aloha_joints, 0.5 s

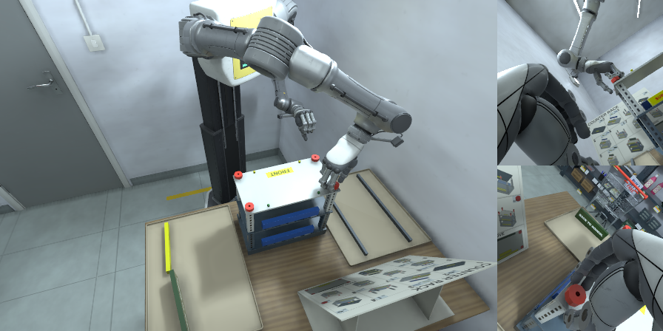R joints 100 34 -117 69 -79 90 -30, 647 -192 277, 0 1 -100, -22 -98 -1, 33, tips 14 26 134, 25 75 136, 7 75 136, -11 43 71. L joints -26 30 -44 123 28 21 -25, 370 82 163, 75 -52 -42, -34 24 -91, 19, tips 12 -8 134, 22 -42 120, 5 -43 116, -11 -41 115. Torso joints 931. Base. Camera 825 -733 871, -50 50 -71, 72 70 -2
[-0.459, 0.531, -0.769, 2.149, 0.484, 0.369, -0.442, 0.18, 0.012, -0.008, 0.134, 0.022, -0.042, 0.120, 0.005, -0.043, 0.116, -0.011, -0.041, 0.115, 1.744, 0.598, -2.037, 1.212, -1.376, 1.577, -0.530, 0.32, 0.014, 0.026, 0.134, 0.025, 0.075, 0.136, 0.007, 0.075, 0.136, -0.011, 0.043, 0.071, 0.931, 0.000, 0.000, 0.000]

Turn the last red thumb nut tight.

[-0.457, 0.531, -0.771, 2.143, 0.484, 0.372, -0.442, 0.18, 0.011, -0.008, 0.134, 0.021, -0.042, 0.120, 0.005, -0.043, 0.116, -0.011, -0.041, 0.115, 1.845, 0.746, -2.094, 1.631, -1.839, 1.162, -1.001, 0.32, 0.014, 0.026, 0.134, 0.025, 0.075, 0.136, 0.007, 0.075, 0.136, -0.011, 0.043, 0.071, 0.933, 0.000, 0.000, 0.000]
